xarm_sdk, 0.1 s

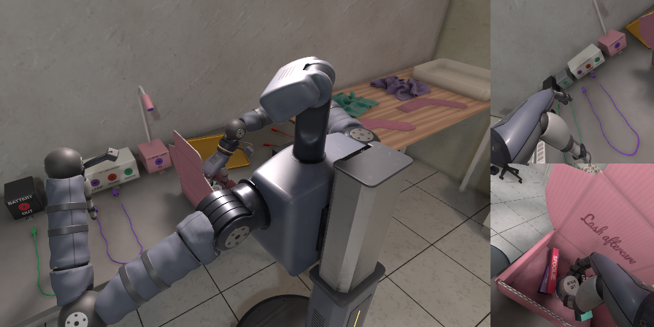R 407 55 855, 0 0 -100, -1 100 0, 32, tips 15 22 124, 24 69 125, 6 69 125, -10 42 56, -22 42 51. L 414 448 1004, 0 0 -100, -100 0 0, 96, tips 15 12 123, 23 -106 124, 6 -106 125, -10 -40 66, -21 -39 60. Base. Camera -367 470 1588, 66 -47 -58, -59 -81 -2
right.set_servo_cartesian([407.3, 54.6, 855.0, -179.8, -0.2, -179.5])
right.set_gripper_position(284)
right.move_thumb(15.2, 22.0, 124.3)
right.move_index(24.0, 68.7, 125.3)
right.move_middle(6.5, 69.3, 124.9)
right.move_ring(-10.1, 42.1, 56.2)
right.move_little(-21.9, 41.9, 51.1)
left.set_servo_cartesian([413.8, 448.4, 1004.4, 180.0, 0.0, -90.0])
left.set_gripper_position(850)
left.move_thumb(15.1, 12.3, 123.0)
left.move_index(23.3, -105.5, 124.3)
left.move_middle(5.9, -106.2, 125.3)
left.move_ring(-10.0, -40.2, 66.5)
left.move_little(-21.0, -39.3, 59.8)
base.move(0.0, 0.0, 0.0)

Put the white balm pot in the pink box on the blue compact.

right.set_servo_cartesian([407.5, 54.6, 855.9, -179.8, -0.2, -179.5])
right.set_gripper_position(155)
right.move_thumb(15.2, 25.0, 124.3)
right.move_index(24.0, 67.7, 125.3)
right.move_middle(6.5, 67.3, 124.9)
right.move_ring(-10.1, 43.1, 56.2)
right.move_little(-21.6, 41.9, 51.3)
left.set_servo_cartesian([414.1, 448.4, 1004.4, 180.0, 0.0, -90.0])
left.move_thumb(15.0, 12.0, 123.1)
left.move_index(23.1, -105.7, 124.2)
left.move_middle(6.0, -106.2, 125.3)
left.move_ring(-10.1, -40.4, 66.3)
left.move_little(-21.6, -39.3, 59.5)
base.move(-0.1, 0.0, 0.0)
